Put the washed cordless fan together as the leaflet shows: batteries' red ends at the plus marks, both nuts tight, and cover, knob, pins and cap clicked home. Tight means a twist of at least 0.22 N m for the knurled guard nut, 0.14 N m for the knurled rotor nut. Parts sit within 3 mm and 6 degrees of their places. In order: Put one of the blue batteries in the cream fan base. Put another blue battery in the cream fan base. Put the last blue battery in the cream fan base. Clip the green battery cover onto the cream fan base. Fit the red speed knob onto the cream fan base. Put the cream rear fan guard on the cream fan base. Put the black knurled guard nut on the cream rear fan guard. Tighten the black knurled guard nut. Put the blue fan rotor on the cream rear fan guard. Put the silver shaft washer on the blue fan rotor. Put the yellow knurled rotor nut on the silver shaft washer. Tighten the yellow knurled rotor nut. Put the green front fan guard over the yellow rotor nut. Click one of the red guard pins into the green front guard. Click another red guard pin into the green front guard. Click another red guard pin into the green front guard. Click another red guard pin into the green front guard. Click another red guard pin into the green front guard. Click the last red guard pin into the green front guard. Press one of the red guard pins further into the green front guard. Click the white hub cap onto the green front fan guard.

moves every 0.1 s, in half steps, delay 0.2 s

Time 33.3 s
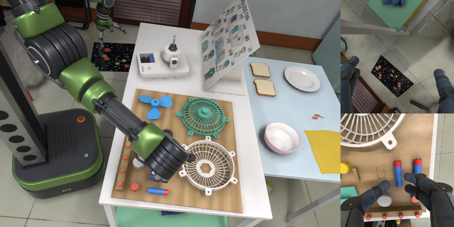C552 R520674332500600501492501400024t500479645i512520646m488520646e454588362 L450710546532592522424539448126t500575645i512426647m488426647e385604504

hold
hold
hold
hold
hold
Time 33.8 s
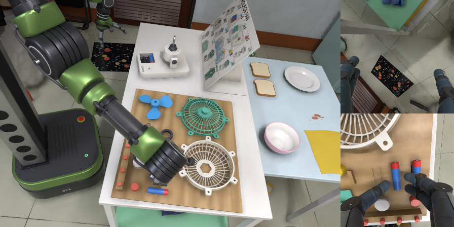C552 R521675331500600500492500400024t500479645i512520646m488520646e455588361 L450710546532592522424539448126t500575645i512426647m488426647e385604504

R497498503
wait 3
R497508503
R496518505
R498528506
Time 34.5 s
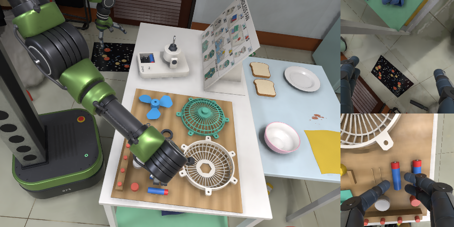C552 R520676331500600500492500400024t500479645i512520646m488520646e454588362 L450710546532592522424539448126t500575645i512426647m488426647e385604504

R498532506498500499500
R499530502
R497526501
R497516501
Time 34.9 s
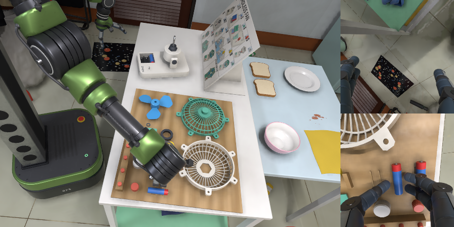C552 R520681332500600500492500400024t500479645i512520646m488520646e457586360 L450710546532592522424539448126t500575645i512426647m488426647e385604504

hold
hold
hold
Rt500504500i500496500m500497500
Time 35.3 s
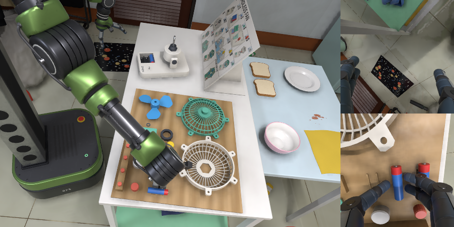C552 R520684332500600500492500400024t500479645i512520646m488520646e458584359 L450710546532592522424539448126t500575645i512426647m488426647e385604504

Rm500496500
Rt500504500i500495500m500496500
Rt500504500i500496500m500496500
Rt500502499i500498499m500498499
Rt500510496i500492497m500492497
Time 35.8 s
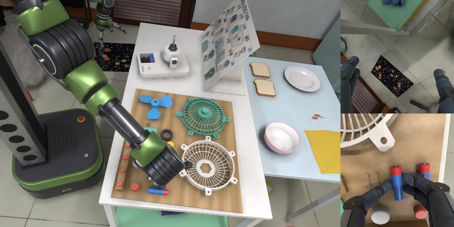C552 R520684332500600500492500400016t500483645i512516647m488516646e458584359 L450710546532592522424539448126t500575645i512426647m488426647e385604504

R497496501t500518491i500486494m500487494
R496484505500496500500t500519491i500485494m500486494
R496470511499492497500i500485494m500485495
R493456527496480494500t500518492i500483493m500484494
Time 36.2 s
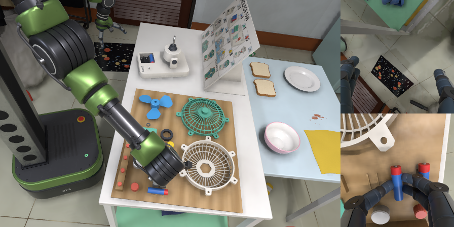C552 R520683332500600500492500400012t500486644i512515646m488515646e458585359 L450710546532592522424539448126t500575645i512426647m488426647e385604504

R488450547493466489500
R482450570485448482500
R478456586480434474500
R476464593473428467500
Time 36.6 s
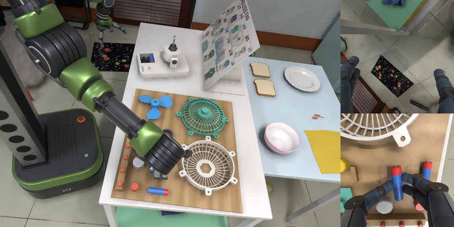C552 R519676339506600496510496401011t500486644i512515646m488515646e449593369 L450710546532592522424539448126t500575645i512426647m488426647e385604504

R475470595470424464500
R476474593470420470500t500517493i500485494m500485494
R476478593472418477500
R479480590471416486500
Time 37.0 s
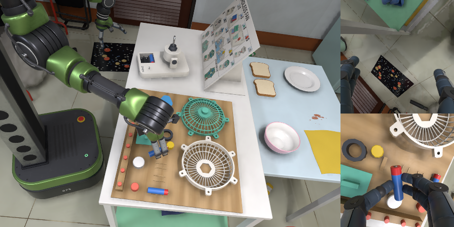C552 R516670354529595487548474416011t500486644i512515646m488515646e431602384 L450710546532592522424539448126t500575645i512426647m488426647e385604504

R480484588471416492500
R481484584472416495500t500516493m500486494
R482486583472414496500
R480486580473414497500
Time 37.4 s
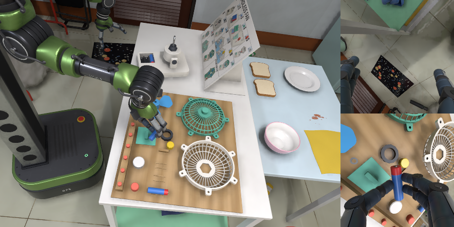C552 R514667369541590489579458454011t500486644i512515646m488515646e421604391 L450710546532592522424539448126t500575645i512426647m488426647e385604504

R481488578473414499500t500515493i500486494
R482488576474416502500
R484488575474414502500t500515494
R485490573475414504500
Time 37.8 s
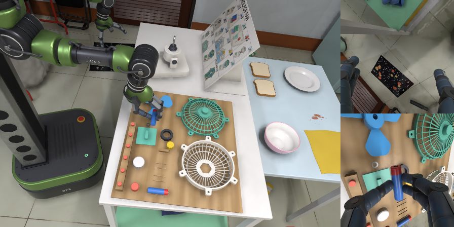C552 R511665383546589497589454506011t500486644i512515646m488515646e415604393 L450710546532592522424539448126t500575645i512426647m488426647e385604504

R485490573475414504500
R485492573477414505500
R485492573479414505500
R486492571481414506500
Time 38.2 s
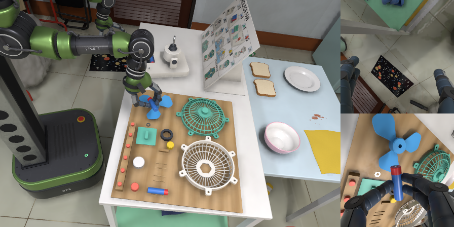C552 R509664396543590506574461555011t500486644i512514646m488514646e412604394 L450710546532592522424538448126t500575645i512426647m488426647e385604504

R488492572481412506500
R486494571482412509500
R488494572482412509500
R488494572484412509500
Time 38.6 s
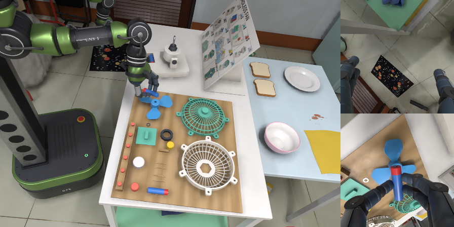C552 R507663409533593516537472588011t500486644i512514646m488514646e411604393 L450710546532592522424539448126t500575645i512426647m488426647e385604504

R487496574484412509500
R487496574486412510500
R486496576488412511500
R487496578490412509500t500514494i500487495m500487495
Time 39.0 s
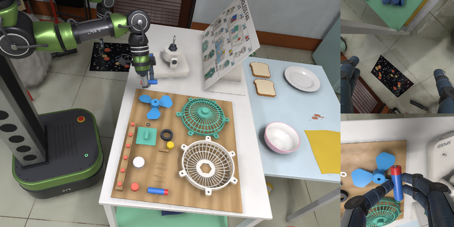C552 R504662422518596520489482598011t500486644i512514646m488514646e413604394 L450710546532592522424539448126t500575645i512426647m488426647e385604504

R487498580490412509500
R486500582490412509500
R485502584490412509500
R486502588492412510500
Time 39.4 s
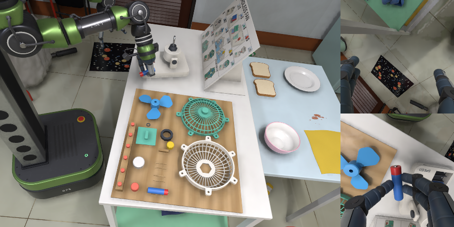C552 R502662436501598518442486580011t500486644i512514646m488514646e416604396 L450710546532592522424539448126t500575645i512426647m488426647e385604504

R485504592494412511500
R485506598494410511500
R481508603494412511500
R480514605495414509500
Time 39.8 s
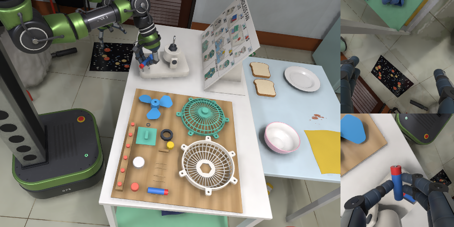C552 R500663451487599510410484541011t500486644i512514646m488514646e422604401 L450710546532592522424539448126t500575645i512426647m488426647e385604504

R481518602498420506500
R483526590501434504500
R485530573501450503500
R488534547501470503500
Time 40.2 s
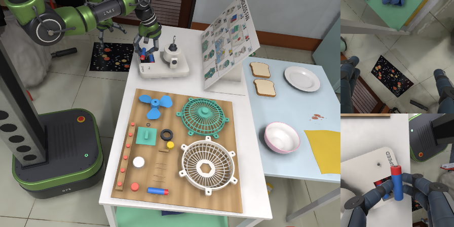C552 R497666469481598499402481495011t500486644i512514646m488514646e428602409 L450710546532592522424538448126t500575645i512426647m488426647e385604504

R494532523500484500500
R497522508
hold
R499502497
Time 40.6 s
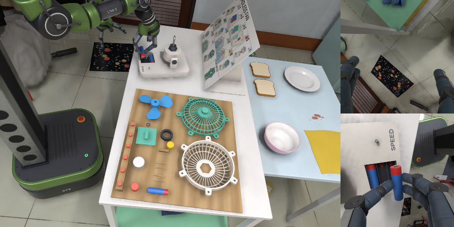C552 R496672475480598496404480482011t500486644i512514646m488514646e430601413 L450710546532592522424538448126t500575645i512426647m488426647e385604504

R499500497502500501500
hold
hold
hold
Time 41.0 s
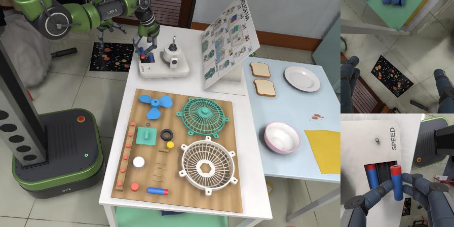C552 R496672475480598496404480482011t500486644i512514646m488514646e430601413 L450710546532592522424539448126t500575645i512426647m488426647e385604504

hold
hold
R499500496
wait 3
R499510497502502501500
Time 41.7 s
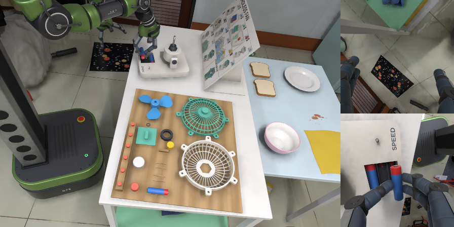C552 R496672475480598497404480482011t500486644i512514646m488514646e430601412 L450710546532592522424539448126t500575645i512426647m488426647e385604504

R501522496
R501530496502502501500
R501530498t500513495m500486494
R499520497
